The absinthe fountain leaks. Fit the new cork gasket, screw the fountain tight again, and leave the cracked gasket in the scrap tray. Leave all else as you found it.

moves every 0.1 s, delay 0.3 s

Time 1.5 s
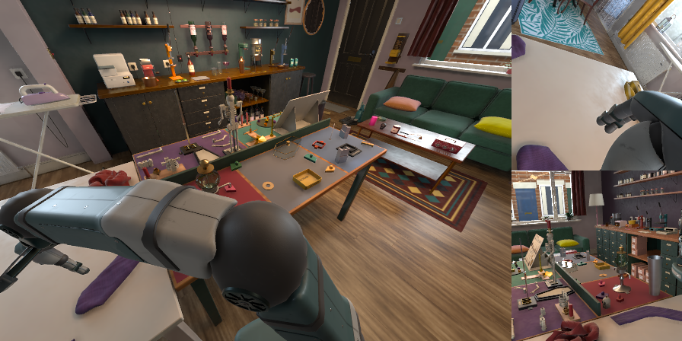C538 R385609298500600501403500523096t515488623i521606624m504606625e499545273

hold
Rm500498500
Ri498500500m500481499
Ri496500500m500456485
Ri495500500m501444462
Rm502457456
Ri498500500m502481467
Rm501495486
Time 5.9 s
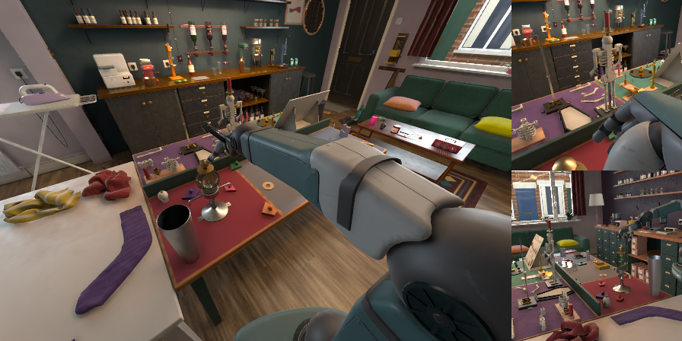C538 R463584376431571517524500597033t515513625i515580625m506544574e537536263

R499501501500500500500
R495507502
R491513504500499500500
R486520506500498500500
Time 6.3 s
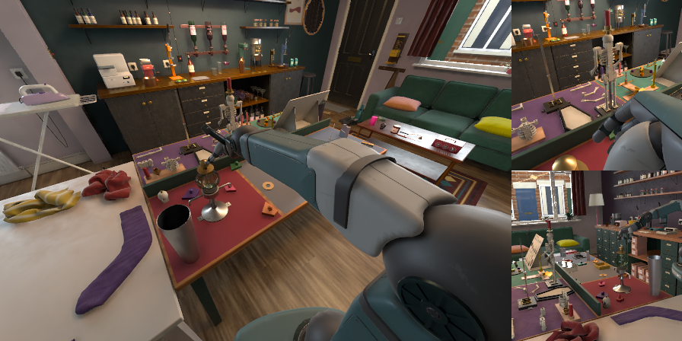C538 R462585377431571517523500597033t515513625i515580625m506544574e537536264

R484523507500498500500
R486522505500498500500
R490517503
R494513501
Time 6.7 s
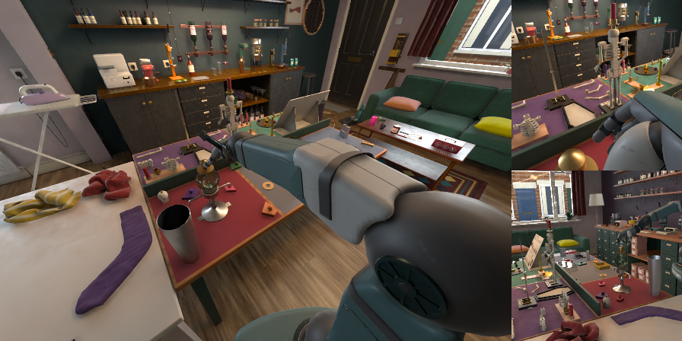C538 R459590378431571515522500598033t515513625i515580625m506544574e535536268

R496511501
R498507500500500500500
hold
hold
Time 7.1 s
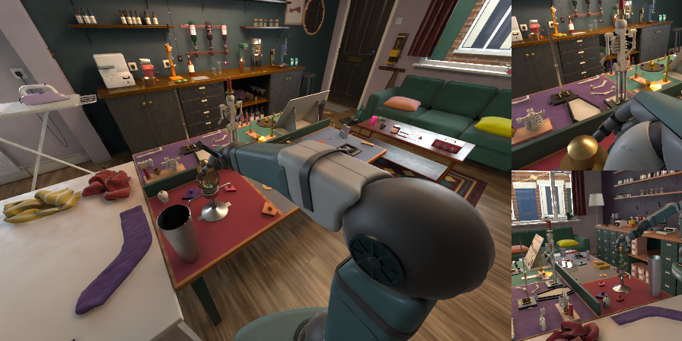C538 R454599380431571514520500598033t515513625i515580625m506544574e532537272

Rt500507499i500494499
Rt500508499i500493499m500500498
hold
Rt500507499i500493500m500500497
Rt499507500i500493500
Rt499507499i500492499m500500498
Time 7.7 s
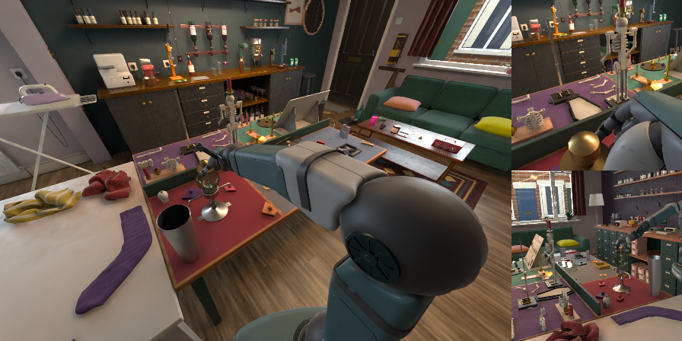C538 R453600380430571514520500598032t515515624i515579625m506544574e531537273

Rt500508499i501492499
R500502500500499499500t500509498i501491498m500500499
R499503501499496493500t500510498i501489498m500500499
R498504502498493488500t499511498
R497503502498491485500t499512498i501487498m500500499
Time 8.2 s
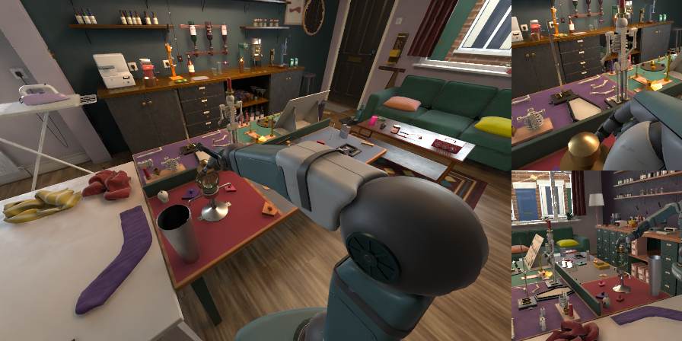C538 R453599380430570514520500598025t516519624i516576625m506544571e531537273

R496503501498490485500t498514497m500500499
R495503501498489485500t497515497i501486498
R495503500498488485500t497517497i501486498m500500499
R495504500499488486500t496518496i501485497m500500499
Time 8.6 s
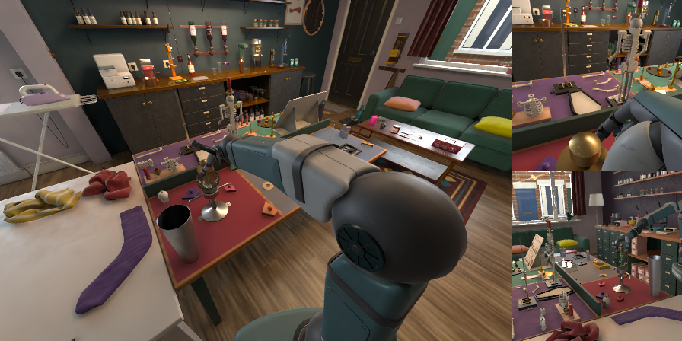C538 R454599381442581507510499600026t520518624i516574625m506544569e530537276

R495504499500487487500
R495504499500486487500t496520495i501483496m500500499
R495505499500486487500
R495505499501486487500t496522495i502481496m500500499
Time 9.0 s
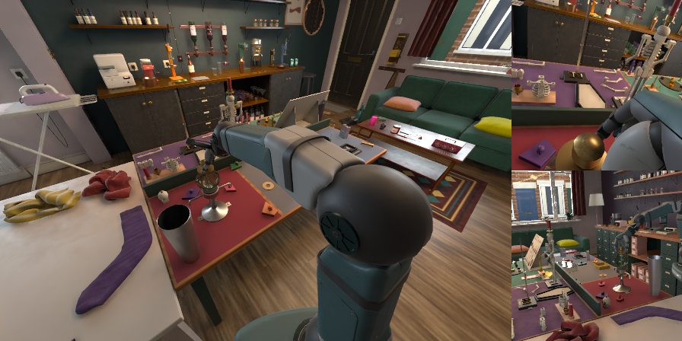C538 R453599381459591499493498600026t521518625i516574625m506544568e527538280

R495505498502485488500t496523494i502480495
R496505498502485488500t496524494i502479495m500500499
R496506498503485489500t497525494i503477494
R497506499503485489500
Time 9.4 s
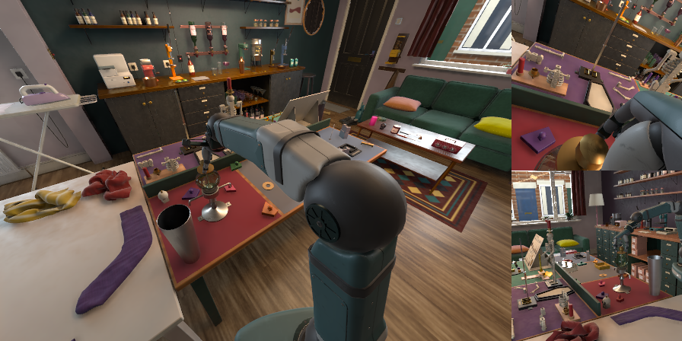C538 R453599381476597495474499597025t521519624i515574625m506544567e525539283

R497506499504485490500t497526493i503475493m500501499
R497506499505485490500t498527493i503473493
R498506498505485490500
R498506499506485491500t499529492i504471492m500500499
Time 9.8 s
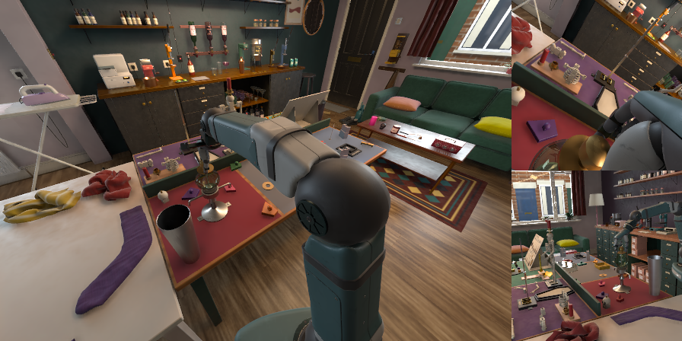C538 R452599381492600497454499589025t520519624i516575625m506544567e522540286

R499507498507485491500
R499507498507485492500t500530490i504469490m500500499
R499507499507486492500t500531490i504468490m500500499
R499507500504491495500t501532490i504467489
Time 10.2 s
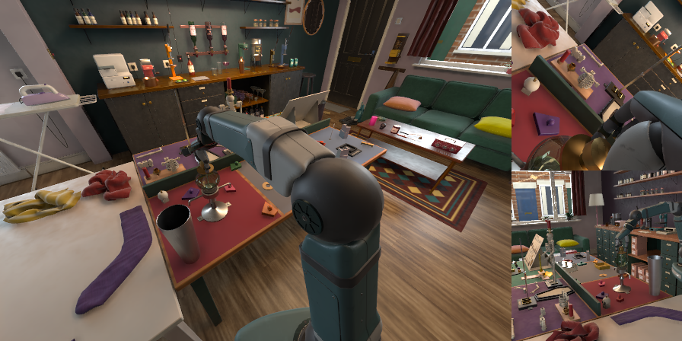C538 R451599380503600503439499579025t519520624i515575625m506545566e521540286

R500507500t501533489i503466488m500500499
R500507500500499499500
Rt501535487i503465487
R501506501
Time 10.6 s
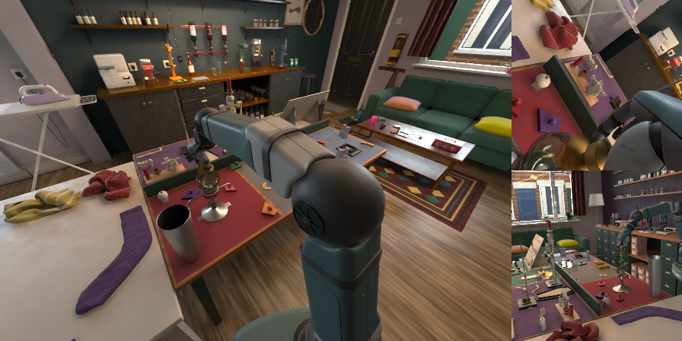C538 R451599380511599513425499566025t517520624i517575626m506545565e521540286

R502503502t503537487i507463487m500500499
R502500502t502536488
Rt501527493i505472492m500500502
R502500501t499509498i503490498m500499507
